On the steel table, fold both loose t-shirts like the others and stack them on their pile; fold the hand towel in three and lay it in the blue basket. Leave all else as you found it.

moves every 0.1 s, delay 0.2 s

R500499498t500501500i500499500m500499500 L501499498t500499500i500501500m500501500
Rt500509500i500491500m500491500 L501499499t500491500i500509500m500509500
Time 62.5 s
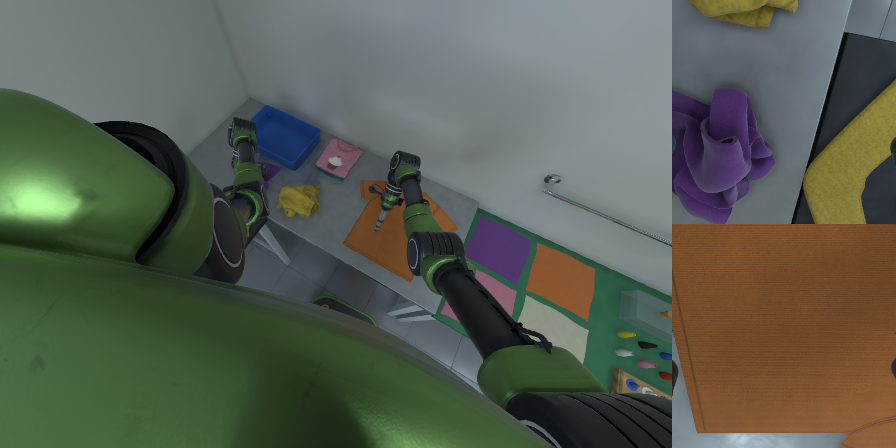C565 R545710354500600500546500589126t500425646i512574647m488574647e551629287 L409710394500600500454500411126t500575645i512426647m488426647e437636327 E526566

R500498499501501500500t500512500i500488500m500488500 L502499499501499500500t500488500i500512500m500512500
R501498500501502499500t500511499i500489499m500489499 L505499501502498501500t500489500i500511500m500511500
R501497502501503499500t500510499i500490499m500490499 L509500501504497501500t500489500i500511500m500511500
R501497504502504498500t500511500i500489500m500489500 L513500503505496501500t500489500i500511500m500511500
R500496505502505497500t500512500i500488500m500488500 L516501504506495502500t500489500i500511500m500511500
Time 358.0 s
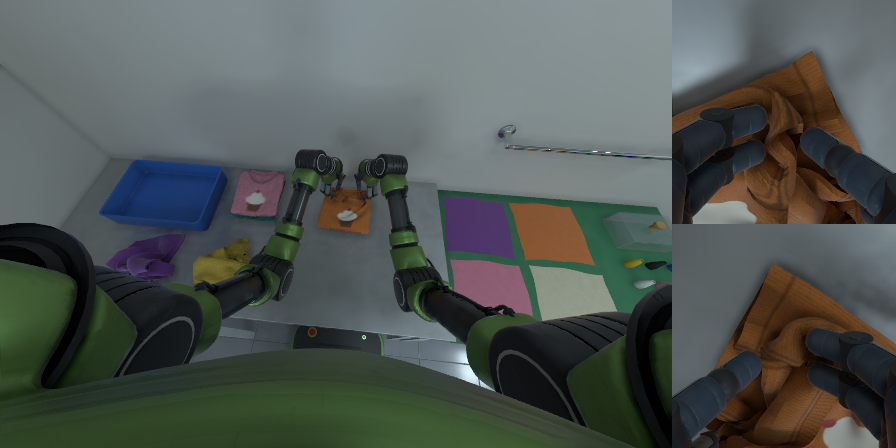C561 R523686384492599507549510413027t500477646i512522647m488522647e546648281 L496686386509599505568490572020t500519645i512481646m488481646e453648291 E505562

R501500518518501499500 L503499517518499497500
R501500517517501499500 L503500516517500497500
R501500515516501499500 L502500515516500498500
R501500513514500499500 L502500514514500498500
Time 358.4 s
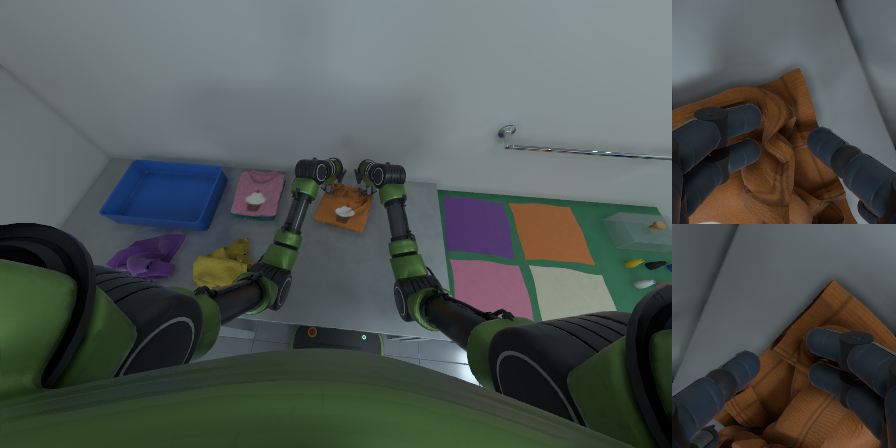C561 R524686392494595531548530418028t500477645i512522647m488522647e546650275 L497686394513595528567470568027t500523645i512478647m488479647e451651285 E505562

R501499511512500500500 L501500511511499498500
R501499508509500500500 L501499508509499498500
R501499506507501500500 L500499506507500499500
L501499504
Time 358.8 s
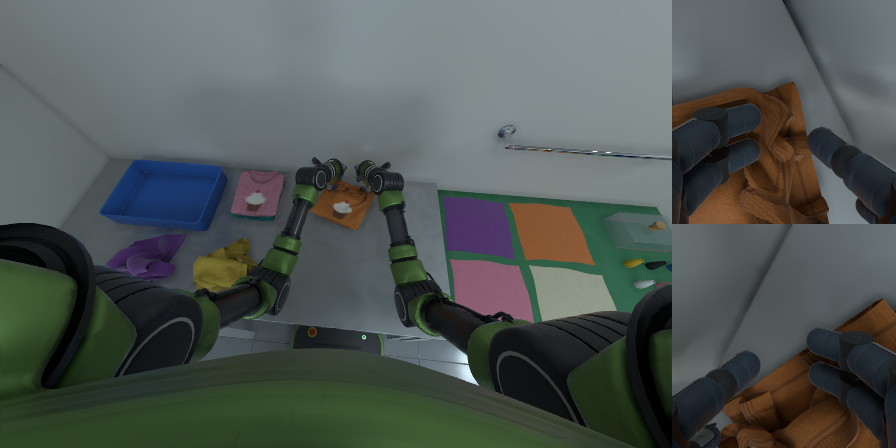C561 R524686397495590544548541423028t500477645i512522647m488522647e546651273 L498686399516590541565459564027t500523645i512478647m488478647e450652283 E505562

hold
R500500500501500500500 L500499500501500500500
hold
hold
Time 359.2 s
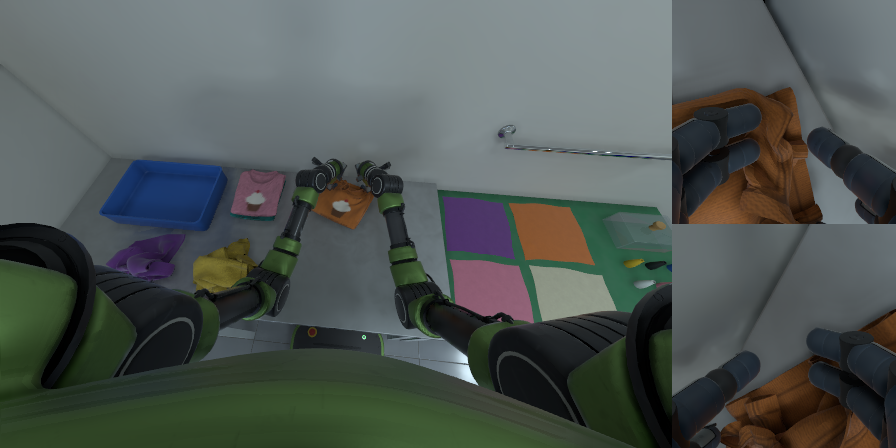C561 R524686398495588547548544424028t500477645i512522647m488522647e546651272 L498686400516588545565457562027t500523645i512478647m488478647e450652282 E505562

hold
R500497499 L500498500
R500495499 L500496501
R500492499 L500492502
R500489499 L500489503
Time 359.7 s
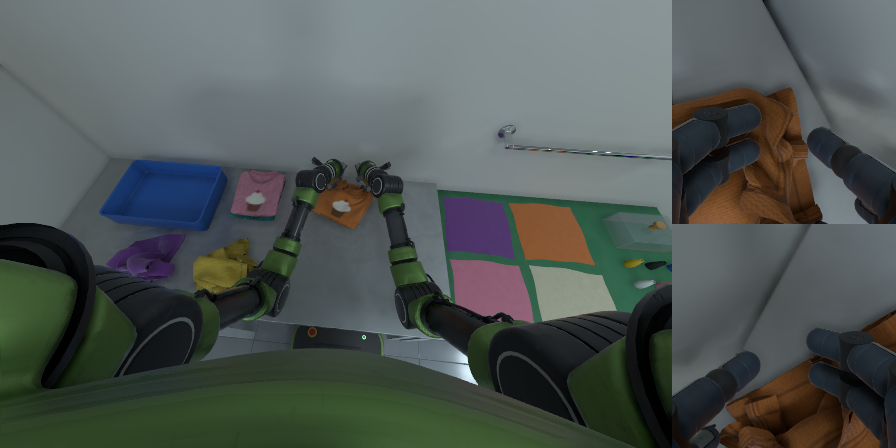C561 R524686398495588547548544424028t500477645i512522647m488522647e546652272 L498686400516588545565456562027t500523645i512478647m488478647e450652282 E505562

R500486499 L500485503
R500483499500499500500 L500483502
R501482497498497499500 L499482499499503501500
R502482494496495498500 L496483497497507503500
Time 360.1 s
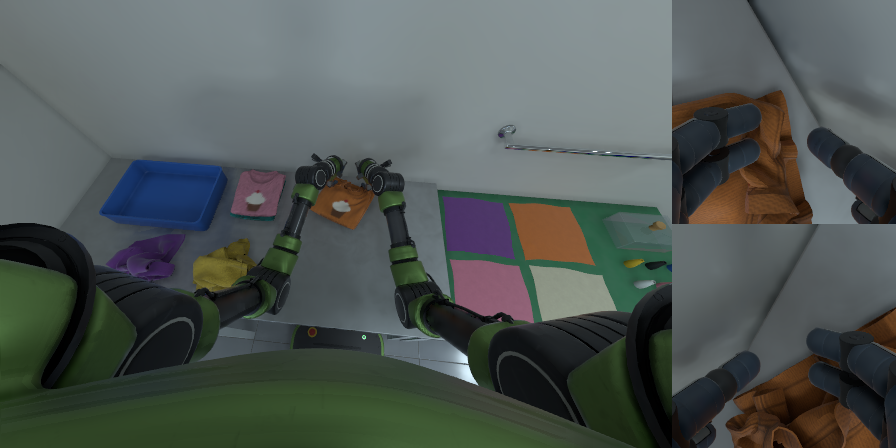C561 R524681398495588547548544424028t500477645i512522647m488522647e546651273 L498681401516588545565456562027t500523645i512478647m488478647e451651284 E505562

R504483486493492497500 L491483493496511506500
R506484476491490496500 L484484488495513507500
R508485465490489496500 L477485482494514508500
R510486457490489495500 L473486477494514507500
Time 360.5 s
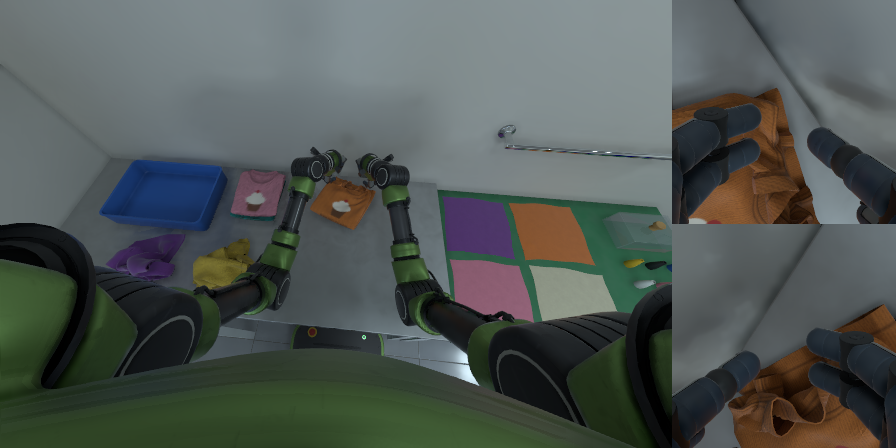C561 R525676394494591541555537425028t500477645i512522647m488522647e547651273 L496676399515590540574463556027t500523645i512478647m488478647e450650286 E505562

R511489455491490496500 L472488476495513507500
R511491458492492497500 L474491478495511506500
R508494467494494498500 L480493483496508504500
R506496477496496498500 L486496488497506503500
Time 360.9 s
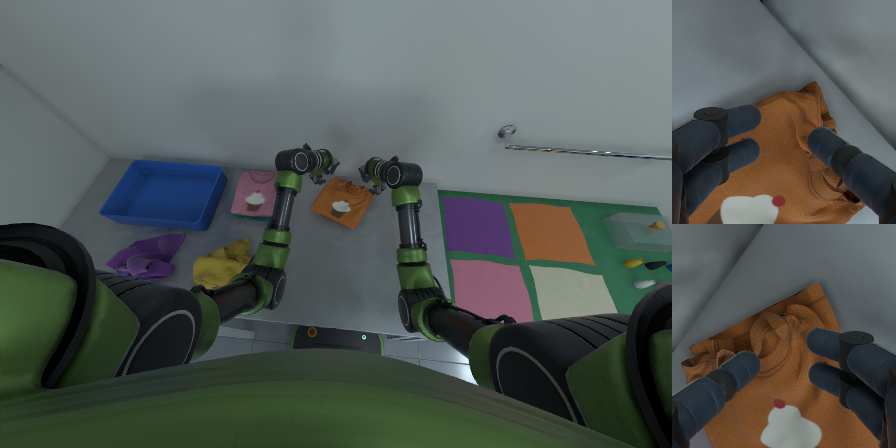C561 R529672379494595531565527429028t500477645i512522647m488522647e548653268 L486672392513594532584472546027t500523645i512478647m488478647e447651285 E505562

R503498487 L493498493
L496499496
R500499498499499500500 L499499498
hold
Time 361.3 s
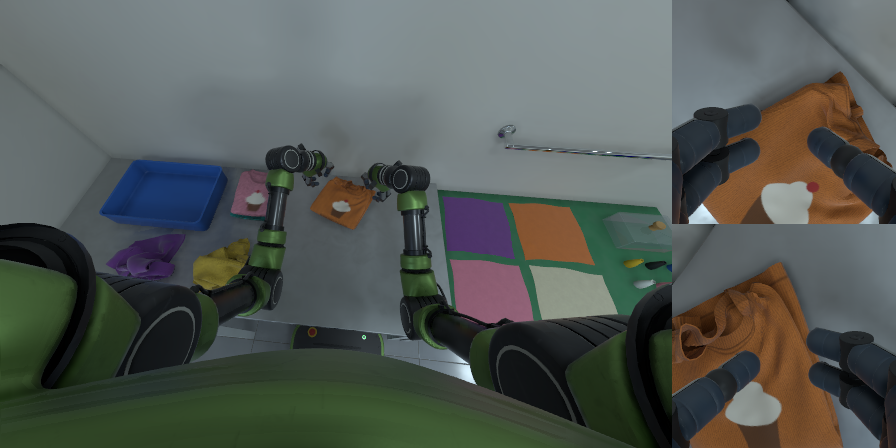C561 R530671373495596527568524431028t500477645i512522647m488522647e549654266 L483671389513595530587475542027t500523645i512478647m488478647e446651285 E505562

hold
hold
R498500499499501500500 L501500498
R495501498 L503501497499502501500
R490503497497501500500 L506503495497504502500
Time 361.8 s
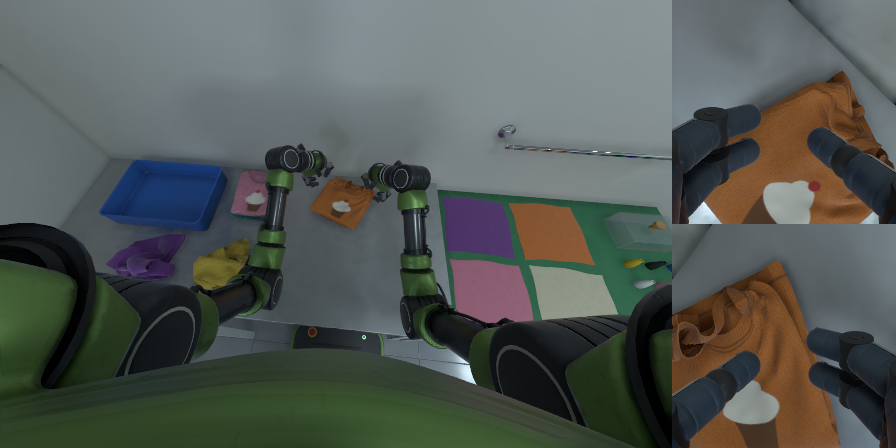C561 R530671373494596526569523431028t500477645i512522647m488522647e549654266 L483671389512595529587476542027t500523645i512478647m488478647e446651285 E505562

R486505495496502500500 L509505494495505502500
R481508494494502500500 L512508492492507503500
R477511493492503499500 L514511491490509504500
R476514493491503499500 L515513491489511505500
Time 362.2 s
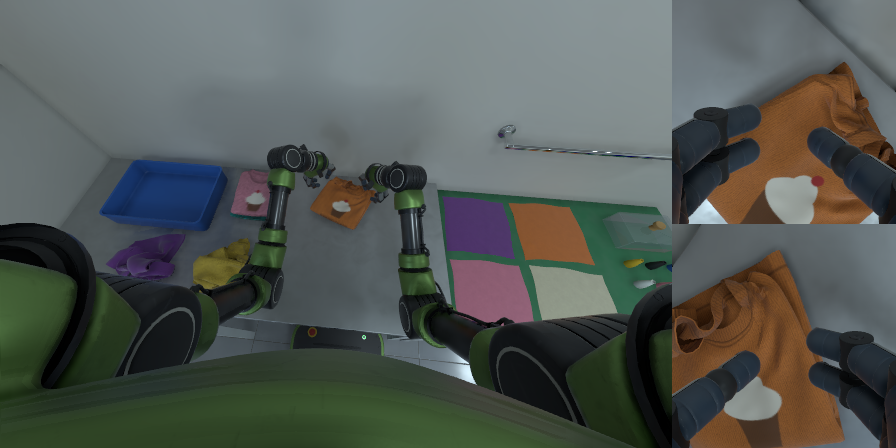C561 R526673372495597523567520429028t500477645i512522647m488522647e548653267 L485673388512596525590479539027t500523645i512478647m488478647e447650287 E505562

R477515493490504499500 L514515491489512505500
R481516494490504499500 L512515493489512505500
R485516496490504500500 L510516494489512505500
R490517497492503500500 L507517496490510504500
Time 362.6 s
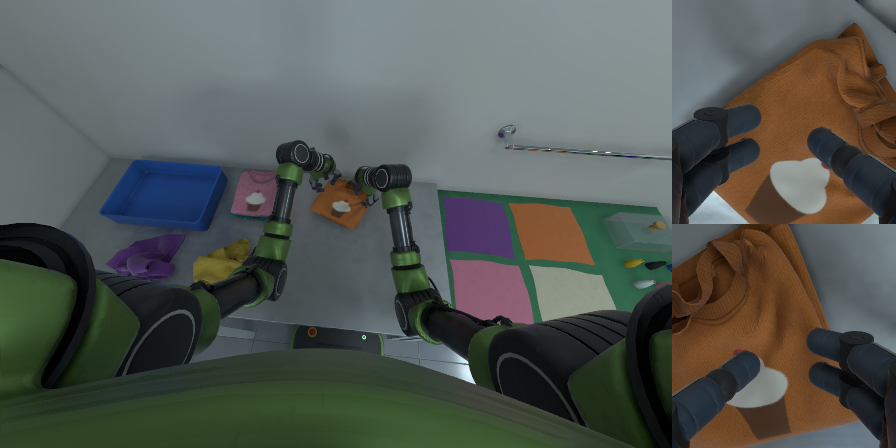C561 R519678370496599512565512425028t500477645i512522647m488522647e545652270 L489678384508599511595489529027t500523645i512478647m488478647e450648293 E505562

R495517498493502500500 L504517497492508503500
R498517499 L501518498495505502500
R499517499 L500517499
R499516499 L500516499
